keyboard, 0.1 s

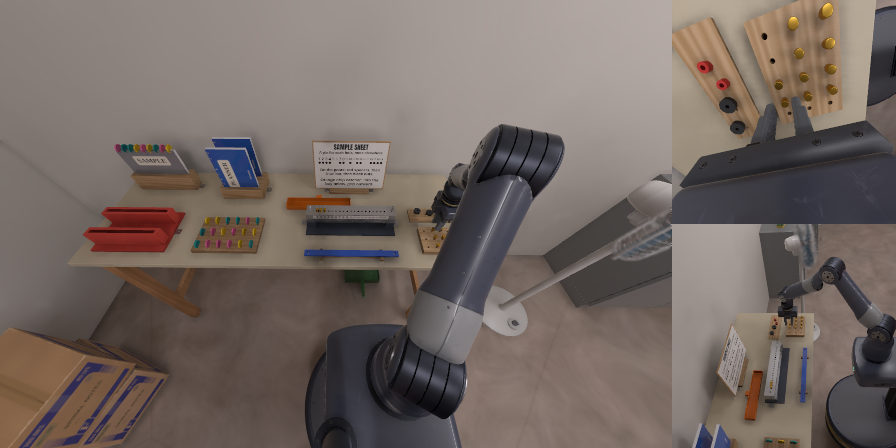R 376 658 513, 0 100 -1, -1 -1 -100, 24. Base. Head 0 52. Camera 723, 0 79 62, 100 0 0

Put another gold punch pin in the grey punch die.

> a1 f1
